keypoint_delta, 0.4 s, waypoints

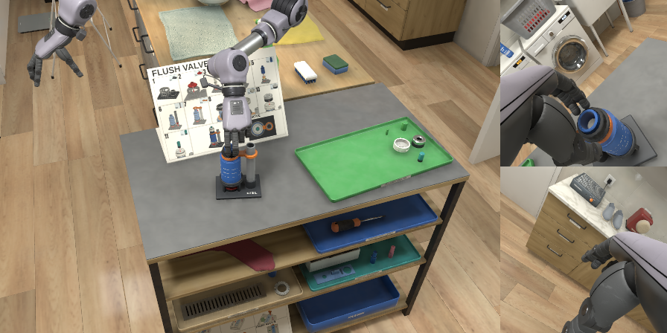R -545 758 1181, 0 100 0, -95 0 -32, 96, tips 15 -12 123, 26 105 124, 5 106 125, -16 106 122, -40 102 103. L -56 895 1047, -1 100 1, -9 -1 100, 49, tips 15 -15 124, 23 -79 125, 5 -79 125, -11 -40 65, -27 -38 59. Base. Camera 1916, 0 68 73, 100 0 0

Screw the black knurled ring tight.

R500500500t500500500i500500500r500500500 L496505500469501468536499527t501490499i500505500m500504500r500500498l500500498 B500500500
